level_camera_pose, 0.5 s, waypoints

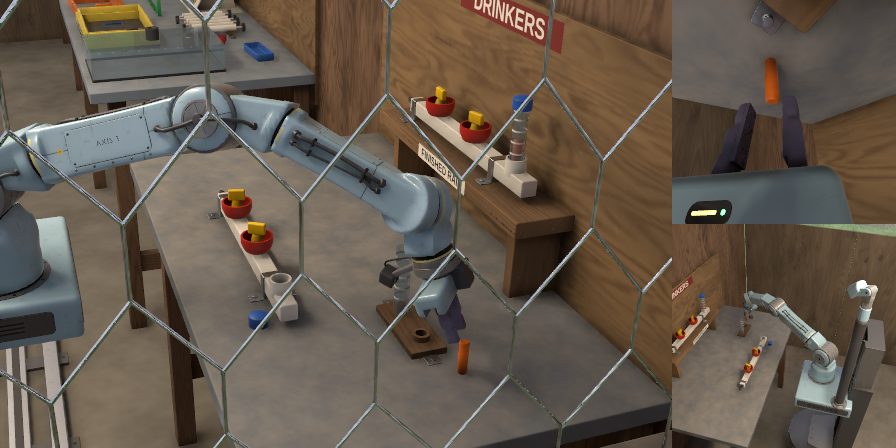R 188 712 1119, 35 93 -14, 35 0 94, 29. Base. Camera 787, 1 44 90, 100 -1 0
R547678530535593486535500594029 B500500500

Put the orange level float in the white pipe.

R549684528535592486535500594027
